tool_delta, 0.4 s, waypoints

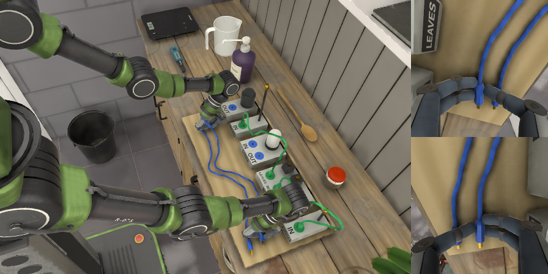R 200 1072 367, 2 100 -4, 97 -1 24, 10, tips 0 -14 129, 12 12 131, -12 14 131. L 32 1072 822, -2 100 5, -82 1 -57, 9, tips 0 14 129, 12 -12 130, -12 -14 130. Base. Camera 1099, 1 81 58, 100 -2 0

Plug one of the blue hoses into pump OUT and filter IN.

R502499453467515527490t500505497i500496498m500495498 L496501454532513471491t500496498i500502499m500504499 B499500500
